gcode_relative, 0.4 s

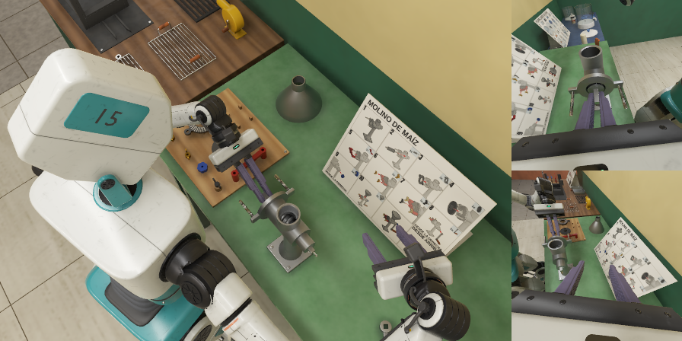R 341 -467 1157, 49 59 -64, 77 -64 0, 60. L 321 -157 1002, -20 -75 -63, -97 25 0, 12. Base. Camera -42 -536 2096, 33 36 -88, 62 -78 -9

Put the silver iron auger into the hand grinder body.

T2 G91 G1 X-1.6 Y-7.7 Z-0.9 A-0.6 B-0.3 C0.0 S0.0
